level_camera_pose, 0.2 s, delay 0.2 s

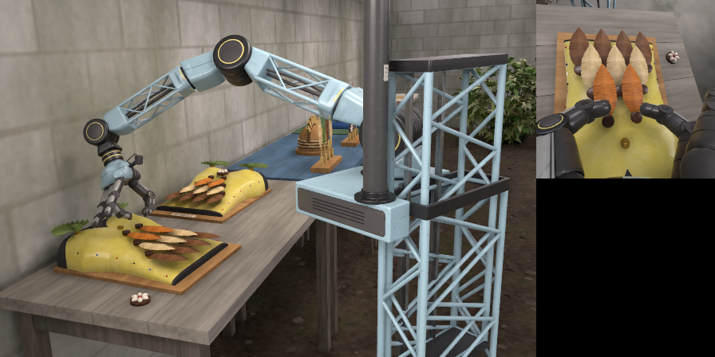R -397 466 1442, 41 81 -41, -54 -15 -83, 44, tips 0 -35 159, 30 125 157, 0 32 161, -30 123 158. Base. Camera 1399, -1 25 97, 100 4 0
R401617611541581459446485417044t500500500i500500500m500500500r500500500 B500500500

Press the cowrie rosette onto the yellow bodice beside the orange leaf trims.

R405616593528582450423488437055t500495504m500506505r500502498
